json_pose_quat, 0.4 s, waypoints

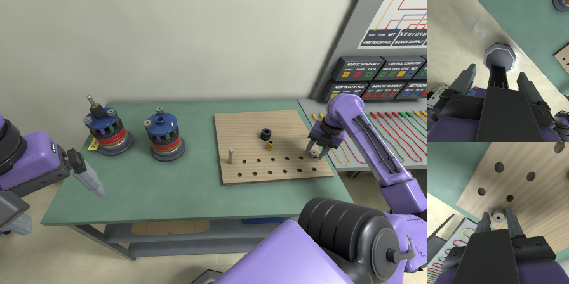R 256 -599 46, 0 0 -100, 93 35 0, 38. L 349 85 307, 0 0 -100, 0 -100 0, 94. Base. Head -34 49. Camera 115 -44 592, 55 -37 -75, -57 -83 0
{"right": {"position": [0.256, -0.599, 0.046], "rotation": [0.001, -0.568, -0.823, -0.001], "gripper": 0.038}, "left": {"position": [0.349, 0.085, 0.307], "rotation": [0.000, 1.000, 0.000, 0.000], "gripper": 0.094}, "base": [0.000, 0.000, 0.000], "head": [-0.600, 0.848]}

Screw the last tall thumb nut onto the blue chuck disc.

{"right": {"rotation": [0.001, -0.564, -0.826, -0.001], "gripper": 0.016}, "left": {"position": [0.349, 0.085, 0.306]}}
